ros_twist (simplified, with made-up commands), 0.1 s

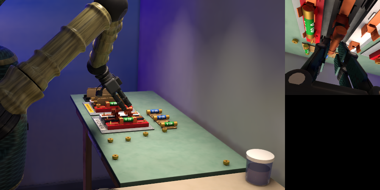R 688 240 96, 57 -8 -81, 12 99 -1, 20. Base. Camera -19 -1398 621, 42 87 -26, 90 -43 3

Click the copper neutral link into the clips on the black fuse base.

twist: {linear: {x: -0.005, y: 0.002, z: -0.018}, angular: {x: 0.00, y: 0.00, z: 0.00}}
gripper: {position: 0.000}
cmd_vel: {linear: {x: 0.000, y: 0.000}, angular: {z: 0.00}}
